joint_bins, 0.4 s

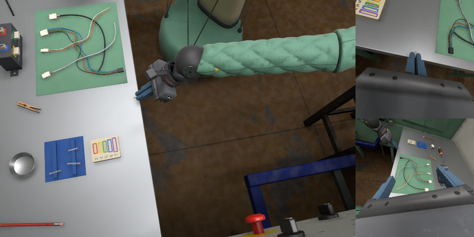R joints 35 32 -23 140 -125 79 -14, 623 -66 240, 56 69 -46, 82 -39 41, 110. L joints 86 72 -104 118 59 -32 -151, 749 336 16, 60 -38 -70, -54 -84 0, 4. Torso joints 561. Camera 947 647 779, -28 -22 -94, -71 70 5

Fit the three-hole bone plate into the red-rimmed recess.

128 128 128 128 128 128 128 255 129 128 133 131 121 119 145 15 128
